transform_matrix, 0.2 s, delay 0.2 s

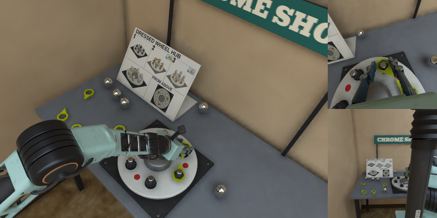R 732 -81 107, 71 0 -71, 3 -100 2, 44. Base. Camera 236 -403 951, 50 45 -74, 71 -70 6
matrix: 0.709 0.025 0.705 0.732 0.035 -0.999 0.001 -0.081 0.705 0.024 -0.709 0.107; gripper: 0.044
base: 0.000 0.000 0.000

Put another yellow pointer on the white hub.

matrix: 0.708 0.025 0.706 0.732 0.035 -0.999 0.001 -0.081 0.705 0.024 -0.709 0.097; gripper: 0.035
